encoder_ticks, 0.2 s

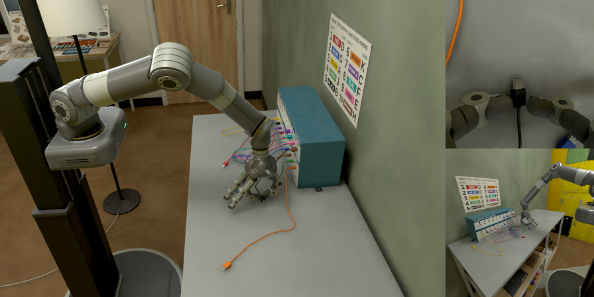R joints 26 63 36 93 132 -54 43, 643 -42 18, 1 -14 -99, -97 -24 2, 14, tips 0 -20 158, 30 124 157, 0 17 160, -30 124 157. Torso joints 889. Base. Camera 510 -1015 893, 0 83 -55, 100 -4 -5
2347,2769,2454,3106,3555,1438,2535,14,0,-20,158,30,124,157,0,17,160,-30,124,157,889,0,0,2048

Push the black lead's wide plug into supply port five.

2388,2776,2490,3096,3586,1422,2466,11,0,-18,157,30,122,158,0,15,159,-30,123,158,889,0,0,2048
